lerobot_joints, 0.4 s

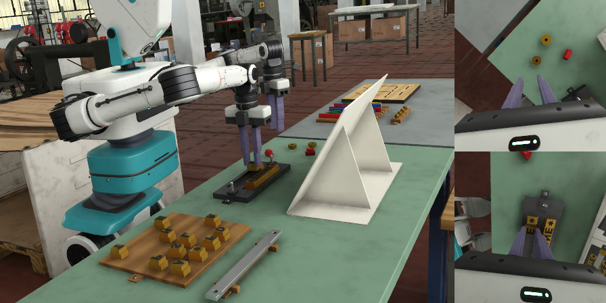R joints 104 -3 -97 85 -75 84 4, 389 93 38, 0 0 -100, 99 -14 0, 24. L joints 105 75 -91 116 99 -100 -89, 381 354 73, 0 1 -100, 76 -66 -1, 38. Torso joints 287. Camera 908 -1158 496, -41 86 -30, 91 40 -10
{"right_j1.pos": 104.3, "right_j2.pos": -3.4, "right_j3.pos": -97.1, "right_j4.pos": 84.6, "right_j5.pos": -75.1, "right_j6.pos": 83.8, "right_j7.pos": 4.0, "right_grip.pos": 19, "left_j1.pos": 104.6, "left_j2.pos": 74.5, "left_j3.pos": -91.2, "left_j4.pos": 115.6, "left_j5.pos": 99.1, "left_j6.pos": -100.3, "left_j7.pos": -89.2, "left_grip.pos": 30, "t1.pos": 287.1}

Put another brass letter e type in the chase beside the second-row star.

{"right_j1.pos": 103.8, "right_j2.pos": -4.4, "right_j3.pos": -98.8, "right_j4.pos": 83.8, "right_j5.pos": -75.3, "right_j6.pos": 82.1, "right_j7.pos": 3.8, "right_grip.pos": 12, "left_j1.pos": 104.6, "left_j2.pos": 74.5, "left_j3.pos": -91.3, "left_j4.pos": 115.6, "left_j5.pos": 99.1, "left_j6.pos": -100.2, "left_j7.pos": -89.2, "left_grip.pos": 30, "t1.pos": 287.4}
